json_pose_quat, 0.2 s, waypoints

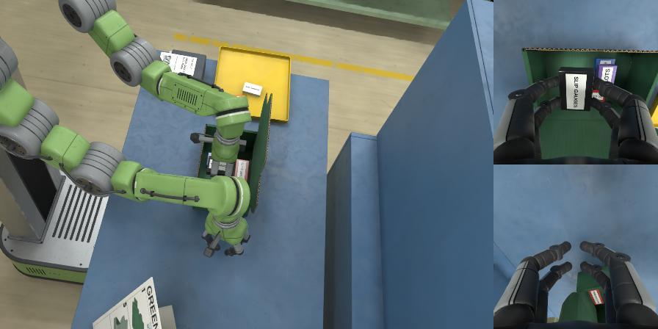R 602 -306 950, 8 0 -100, -94 33 -8, 12, tips 19 -14 146, 18 14 146, -18 15 146, -18 -14 146. L 562 -82 930, -1 1 -100, -2 100 1, 45, tips 19 31 146, 18 -30 146, -18 -30 146, -18 31 146. Base. Camera 553 -748 2064, 6 52 -85, 98 11 13
{"right": {"position": [0.602, -0.306, 0.950], "rotation": [0.035, -0.580, 0.814, -0.024], "gripper": 0.012, "thumb": [0.019, -0.014, 0.146], "index": [0.018, 0.014, 0.146], "middle": [-0.018, 0.015, 0.146], "ring": [-0.018, -0.014, 0.146]}, "left": {"position": [0.562, -0.082, 0.930], "rotation": [0.003, 0.008, -1.000, -0.003], "gripper": 0.045, "thumb": [0.019, 0.031, 0.146], "index": [0.018, -0.030, 0.146], "middle": [-0.018, -0.030, 0.146], "ring": [-0.018, 0.031, 0.146]}, "base": [0.000, 0.000, 0.000]}

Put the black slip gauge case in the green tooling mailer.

{"right": {"position": [0.603, -0.305, 0.951], "rotation": [0.035, -0.575, 0.817, -0.024], "gripper": 0.013, "index": [0.018, 0.015, 0.146], "ring": [-0.018, -0.015, 0.146]}, "left": {"position": [0.563, -0.088, 0.930], "rotation": [0.001, 0.009, -1.000, 0.000], "gripper": 0.030, "thumb": [0.019, 0.017, 0.142], "index": [0.018, -0.009, 0.141], "middle": [-0.018, -0.009, 0.141], "ring": [-0.018, 0.010, 0.141]}}
